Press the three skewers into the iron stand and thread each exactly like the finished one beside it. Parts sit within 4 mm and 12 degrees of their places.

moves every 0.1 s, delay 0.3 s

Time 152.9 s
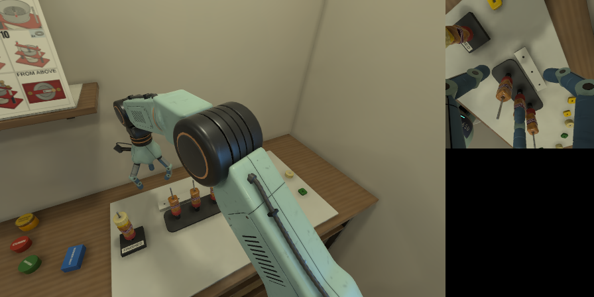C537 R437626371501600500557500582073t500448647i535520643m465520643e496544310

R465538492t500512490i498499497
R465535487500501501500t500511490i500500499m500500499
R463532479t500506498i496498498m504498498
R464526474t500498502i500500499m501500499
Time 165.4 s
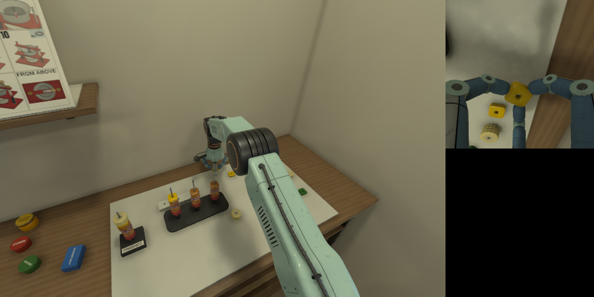C537 R491658416500600500491499600030t500477632i519510632m479511632e518562336

R489463466499492500500
R489465464499493500500
R488467462499492500500
R487469461500492500500
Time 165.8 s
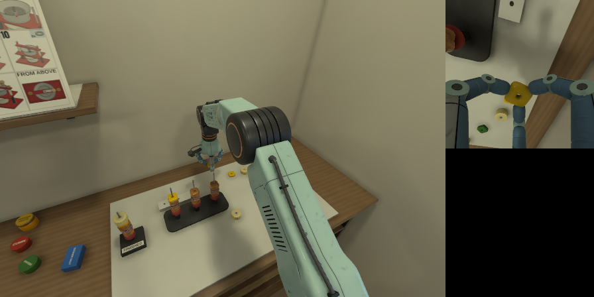C537 R487640403500600501479499598030t500477632i519510632m479511632e517545325

R487471460500493500500
R486473459499492500500
R486476458499492500500
R488481462499494500500
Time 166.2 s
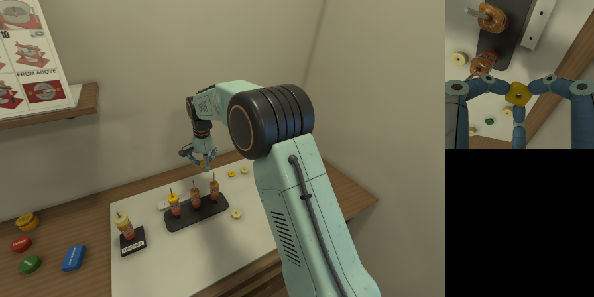C537 R482625386500600501468499595030t500477632i519510632m479511632e518531310

R491487471499495500500
R495494484
R498499495
hold
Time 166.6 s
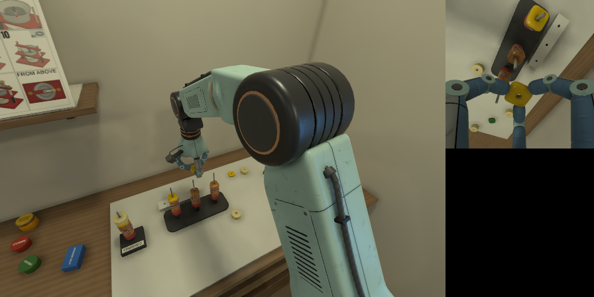C537 R476616369500600501458499591030t500477632i519510632m479511632e520523298

hold
R499514501500502500500
R499527501500503500500
R499527502t500504498m507498497
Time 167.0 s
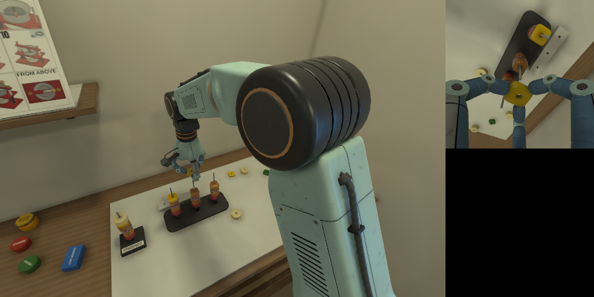C537 R475615366500600500457500590030t500477632i519510632m479511632e520522297

R500521501
R500527500
R500536500
R500530500
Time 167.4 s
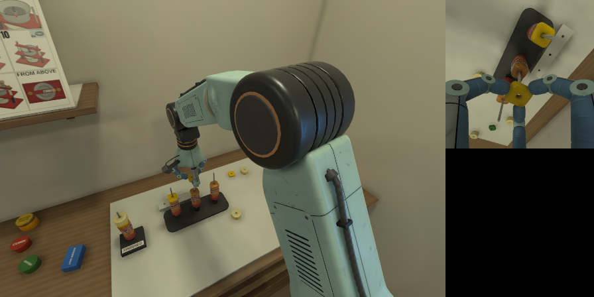C537 R475624367500600500459500591030t500477632i519510632m479511632e518525301

R500519500
R500508500
hold
hold
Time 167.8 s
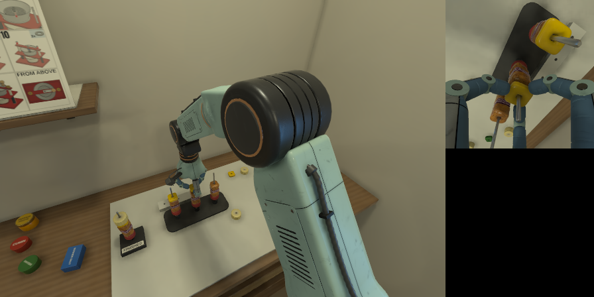C537 R475637367500600500459500591030t500477631i520510632m479512632e516528305

R500500500t500502499i495498498m505498498
R500501500t500501499i498499499m502499499
Rt500499500i501500500m499500500
R500497500t500497500i503502500m497502500
R500484500t500495501i504503500m496503500
R500470500t500492501i507505500m493504501
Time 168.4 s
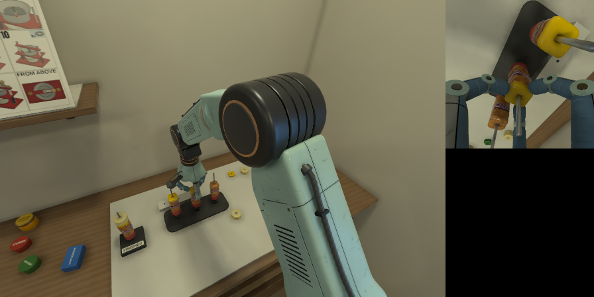C537 R475639367500600500459500591031t500477631i520510632m479512632e515529305

R500457500m495503500
R503451503i504503500m497502500
R513462517500501500500t500499500i501501500
R524479532499502499500
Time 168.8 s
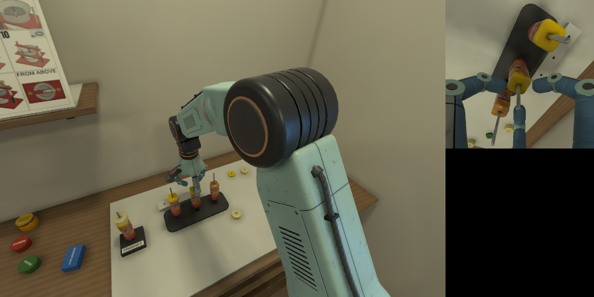C537 R475627367500600500459499591046t500469633i526515632m473515633e518525301

R530497541499502499500
R531510543500502500500
R530520541501502500500
R528525538501502500500
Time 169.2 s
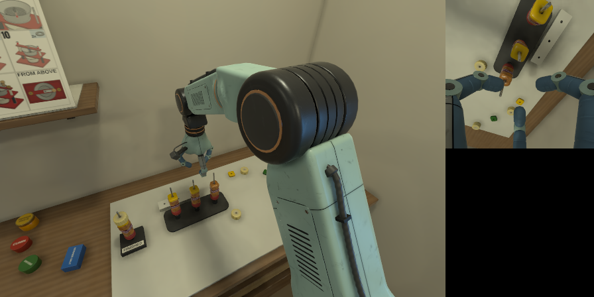C537 R484616379500600500461500592048t500468633i528516632m472516632e521526305

R527530537
R526534536500502500500
R525537534
R523538532501502499500
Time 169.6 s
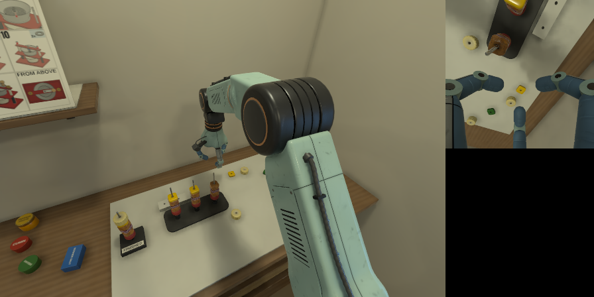C537 R496626396500600500463500593048t500468632i528516632m472516632e524535318

R522539530
R521540527501502500500
R517536523
R512529518501501500500
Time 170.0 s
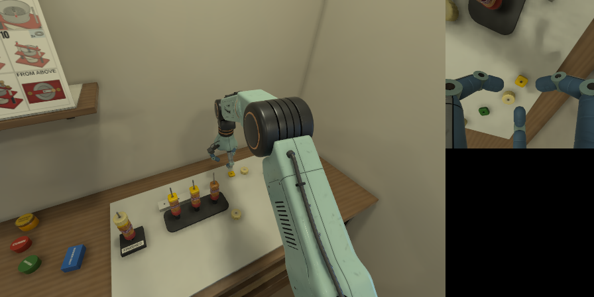C537 R507643410500600499466501594048t500468632i528516632m472516632e526549331

R506516509
R502505502
hold
R500500500
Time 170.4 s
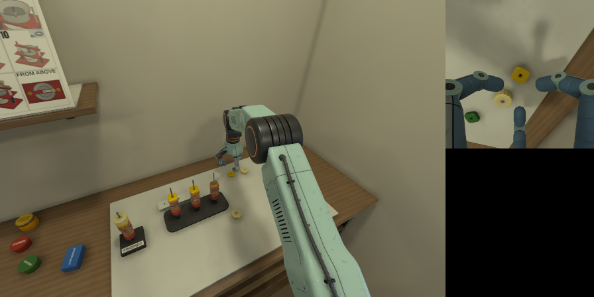C537 R513656417500600499468501595048t500468632i528516632m472516632e528560338

R500503500
R499515500
R499527500
R500529500
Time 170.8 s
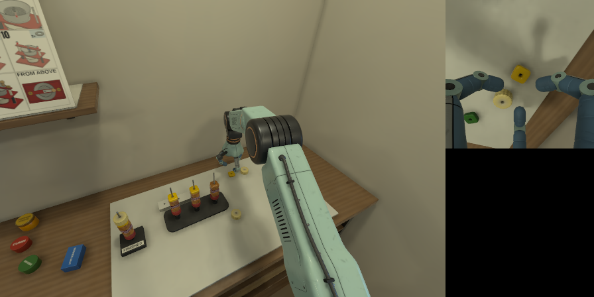C537 R513656417500600500468500595048t500468632i528516632m472516632e528560338

R501526500
R501518500
R500511500
R500505501
